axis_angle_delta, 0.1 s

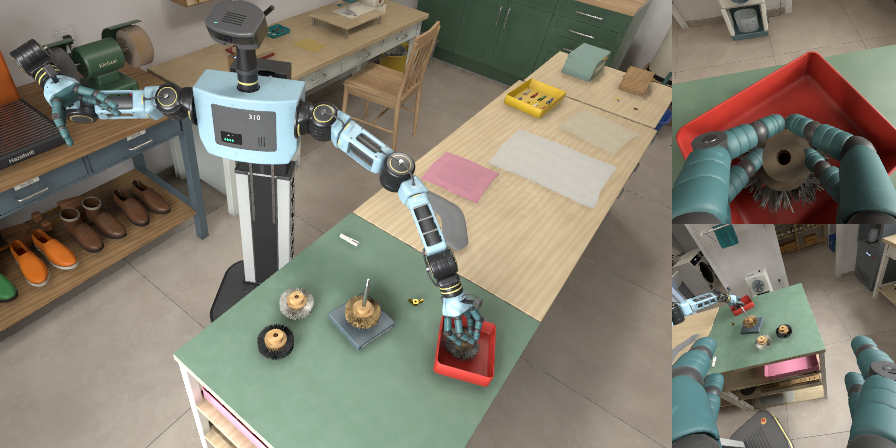R 416 -286 505, 44 78 -44, 78 -58 -25, 112, tips 19 -66 131, 19 66 131, -19 66 131, -19 -66 131. L 548 727 62, 47 48 -74, 71 -70 0, 0, tips 19 9 128, 19 -7 127, -19 -24 132, -19 24 131. Base. Camera 1349 393 1158, -73 -5 -68, -13 99 7

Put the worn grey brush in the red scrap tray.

right position: 0.0 0.0 0.0; rotation: 0.38 -0.92 0.02 0.1
left position: 0.0 0.0 0.0; gripper: 1.2; thumb: 0.0 1.1 0.2; index: 0.0 -0.9 0.2; middle: 0.0 0.8 -0.3; ring: 0.0 -0.7 -0.3
